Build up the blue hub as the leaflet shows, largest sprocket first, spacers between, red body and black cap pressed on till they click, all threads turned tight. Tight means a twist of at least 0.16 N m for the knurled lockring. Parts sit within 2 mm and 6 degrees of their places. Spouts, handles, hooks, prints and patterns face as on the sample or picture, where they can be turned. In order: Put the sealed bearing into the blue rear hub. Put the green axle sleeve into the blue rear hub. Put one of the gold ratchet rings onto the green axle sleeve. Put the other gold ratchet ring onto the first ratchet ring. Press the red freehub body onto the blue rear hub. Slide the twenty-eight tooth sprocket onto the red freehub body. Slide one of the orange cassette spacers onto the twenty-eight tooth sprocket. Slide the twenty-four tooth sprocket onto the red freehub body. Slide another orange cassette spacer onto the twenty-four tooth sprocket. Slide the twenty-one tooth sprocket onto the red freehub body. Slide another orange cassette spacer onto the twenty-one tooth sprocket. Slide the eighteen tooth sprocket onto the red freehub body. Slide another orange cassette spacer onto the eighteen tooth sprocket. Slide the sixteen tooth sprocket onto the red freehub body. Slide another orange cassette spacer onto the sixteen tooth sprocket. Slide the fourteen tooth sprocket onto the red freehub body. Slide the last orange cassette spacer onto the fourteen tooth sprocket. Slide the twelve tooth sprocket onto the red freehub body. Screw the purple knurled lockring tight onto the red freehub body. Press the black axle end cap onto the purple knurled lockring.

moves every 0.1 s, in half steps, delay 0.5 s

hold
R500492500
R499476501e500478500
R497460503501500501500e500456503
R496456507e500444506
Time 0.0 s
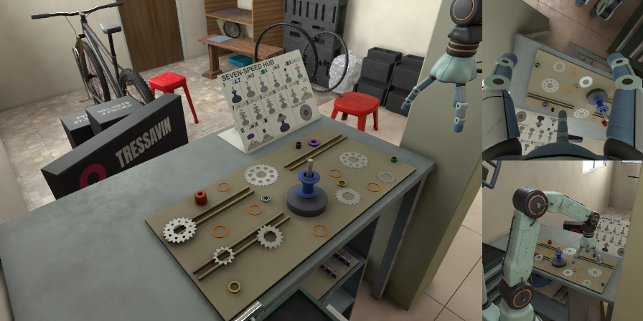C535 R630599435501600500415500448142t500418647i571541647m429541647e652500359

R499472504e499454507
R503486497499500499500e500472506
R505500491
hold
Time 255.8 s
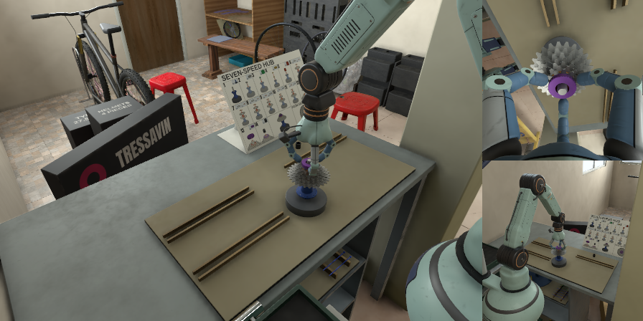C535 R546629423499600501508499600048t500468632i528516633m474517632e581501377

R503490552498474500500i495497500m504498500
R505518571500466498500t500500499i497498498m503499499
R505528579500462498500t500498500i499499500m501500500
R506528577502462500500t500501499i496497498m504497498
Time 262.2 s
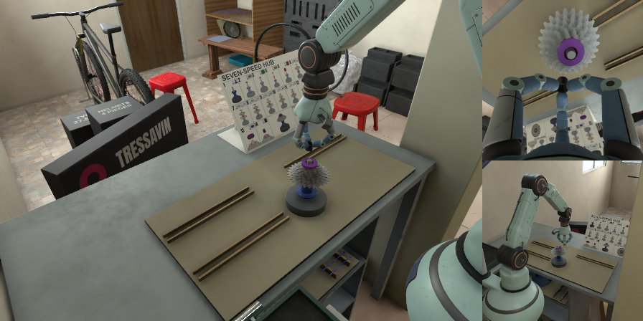C535 R547620434499600500406499535014t500485632i512509632m487506632e584501379

Rt500514489i483485484m519492485
hold
R500502500
R498506502
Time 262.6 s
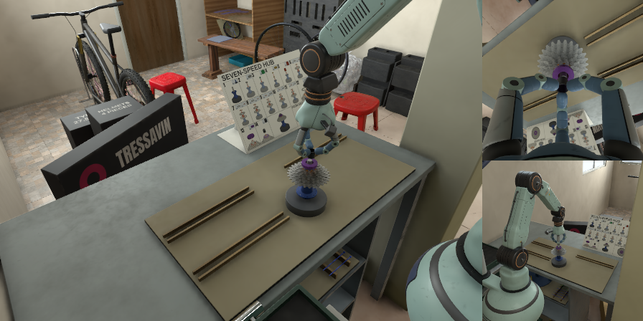C535 R546619423499600499406500535014t500485632i513508632m487507632e586497372

R495510503
R497512503
R500512502
R500516500
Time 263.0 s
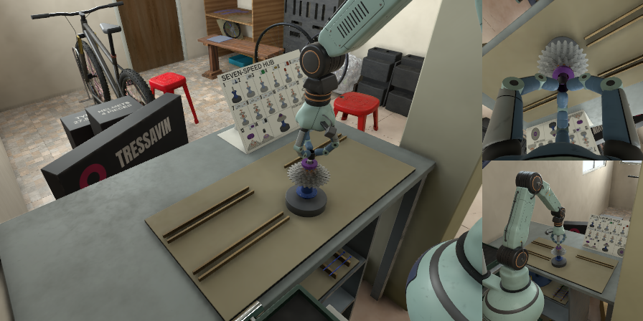C535 R546619423499600499406500535014t500485632i513508632m488507632e585497373

R500520498
R500518500
R500514500
R500510500
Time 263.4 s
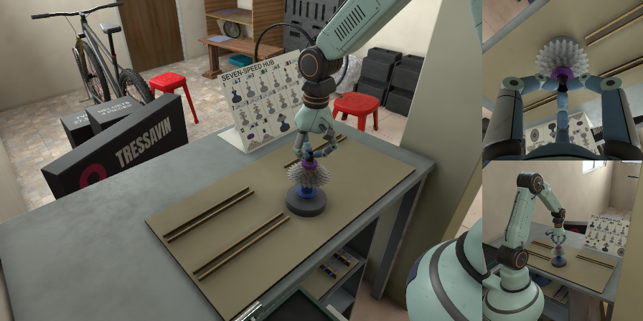C535 R545621423499600499406500535014t500484632i514508632m488507632e584498374

R500512500t500516488i481485481m519491484
R500514500t500518486i479484478m521490481
R500518500t500519485i477483476m523488479
R500520500t500520484i476482474m524488477
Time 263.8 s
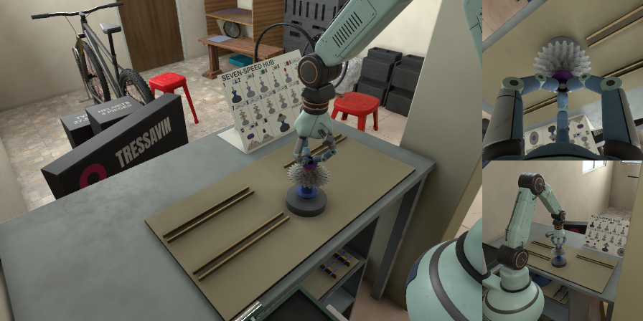C535 R545625423499600499406500535014t500484632i514508632m488507632e583500376

R500524498i474485475m524486476
R500526498t500520485m524486477
R500528500
hold
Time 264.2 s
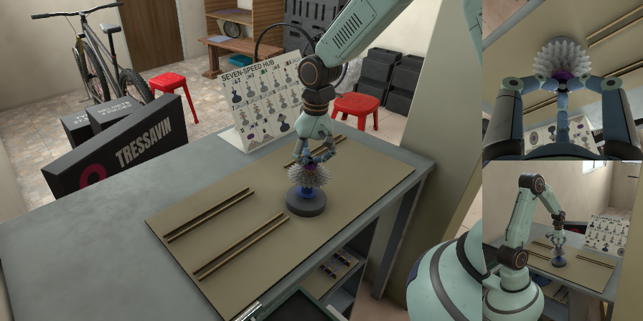C535 R545626423499600499406499535015t500484632i514508632m488507631e582500376

hold
R500514500
R500504500t500515490i479488484m520489484
R500504500t500505497i492495496m508496496
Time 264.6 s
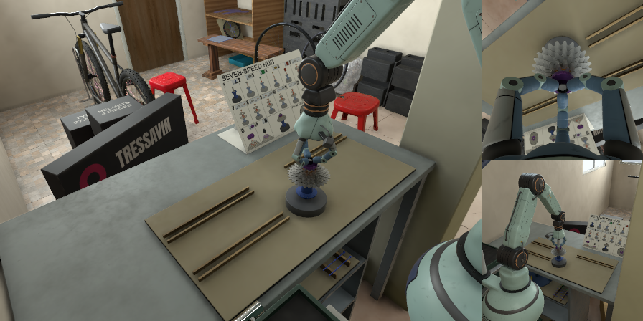C535 R545626423499600500406499535015t500484631i514508631m487507630e582500377

R500504500t500499500i501500500m500501500
Rt500497500i502501500m498502500
Rt500496500i503502500m497502500
hold
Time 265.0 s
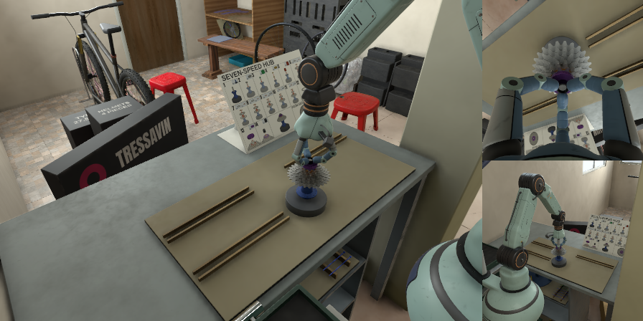C535 R545626423499600499406500535015t500485631i513508631m487507631e582500376

hold
Ri501500500m498501500
R500498500t500499501i502500501m498501501
R500490500m498501501
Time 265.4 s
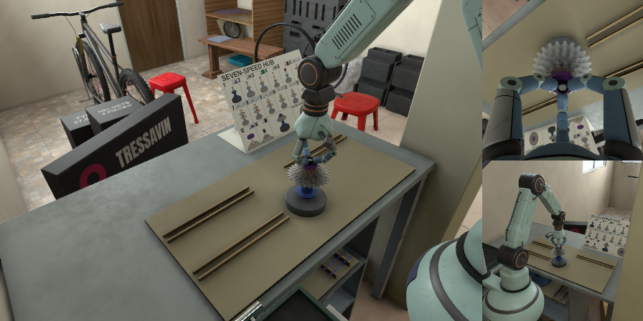C535 R545626423499600499406500535018t500482631i515509631m486508631e582500376

R500480500t500499501i501501501m498501501
R502460498
R505440495t500494500i505503500m495503501
R514426483t500487503i516509508m485509508
R521422472t500481511i521512512m479512513
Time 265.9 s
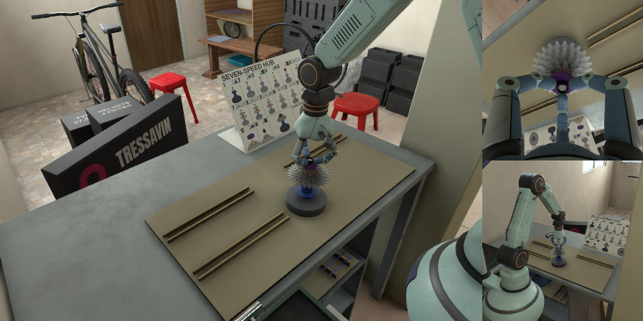C535 R545626423499600499406500535023t500480632i517510632m483509631e582500376

R523428470t500467513i531518512m469518512
R520440474t500465509i529517506m471517506
R514460481t500462503i530517502m470517502
R508476490i520512500m480512500
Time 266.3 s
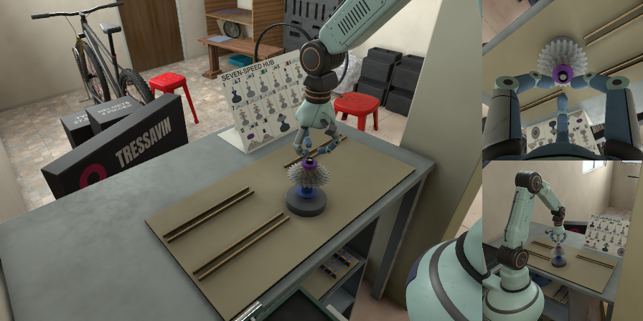C535 R546618423499600499406499535028t500478633i519511633m481511632e586497372

R505490495i511506499
hold
R500500500
hold
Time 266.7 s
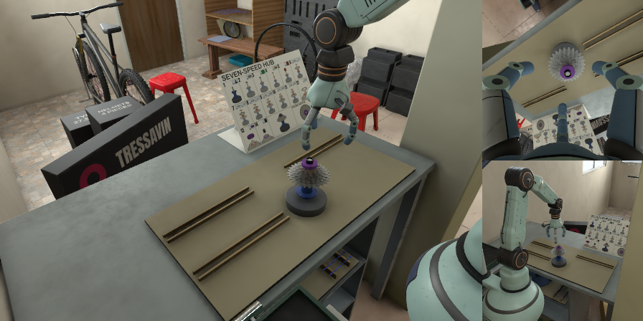C535 R550602417499600500406499535100t500443646i551529647m449529647e595491360

hold
hold
hold
hold
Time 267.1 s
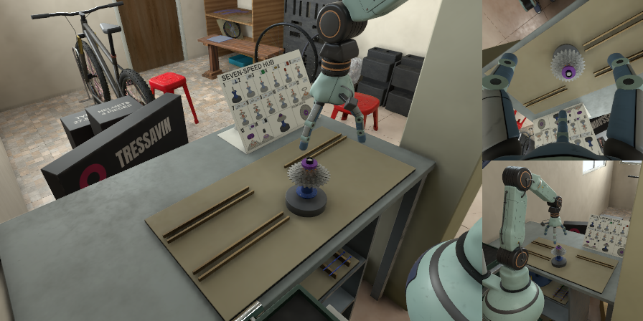C535 R552599415499600499406500535142t500418646i571541646m429541647e597490358

hold
hold
hold
hold
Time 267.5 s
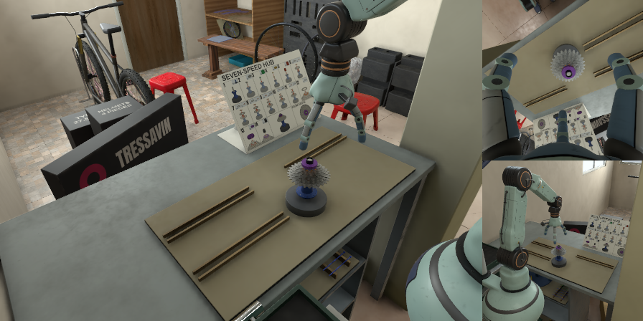C535 R551599415499600499406500535142t500418646i571541646m429541647e597490358

hold
hold
hold
hold
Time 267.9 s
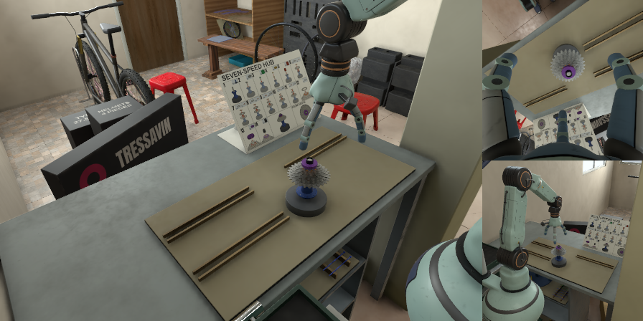C535 R551599415499600499406500535142t500418646i571541646m429541647e597490358

done
